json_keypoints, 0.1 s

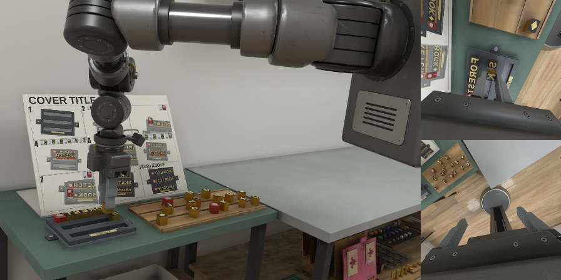R 316 9 451, 0 0 -100, 0 -100 0, 110. L 440 537 64, 0 0 -100, -95 -30 0, 20. Camera -509 710 430, 90 -39 -21, -37 -92 10
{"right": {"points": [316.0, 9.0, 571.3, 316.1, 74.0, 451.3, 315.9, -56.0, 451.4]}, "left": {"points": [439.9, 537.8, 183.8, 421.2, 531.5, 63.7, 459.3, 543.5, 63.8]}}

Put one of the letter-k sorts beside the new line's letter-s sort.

{"right": {"points": [316.9, 7.9, 571.1, 317.0, 72.9, 451.1, 316.8, -57.1, 451.1]}, "left": {"points": [439.3, 540.0, 167.5, 429.9, 537.4, 47.5, 449.0, 543.5, 47.5]}}
